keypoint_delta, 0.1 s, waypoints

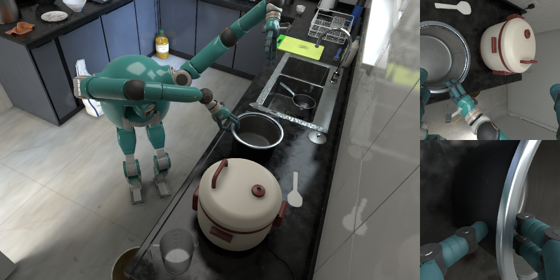R 188 938 992, 65 76 -9, 75 -65 -10, 10, tips 0 -11 145, 12 16 146, -12 16 146. L 294 573 1070, -5 69 -72, -38 -68 -62, 126, tips 0 75 145, 12 -74 147, -12 -74 147. Camera 1893, 6 72 70, 100 -8 0

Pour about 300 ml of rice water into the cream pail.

R499502500491508502509493499t500491500i500502501m500503500 L500500500
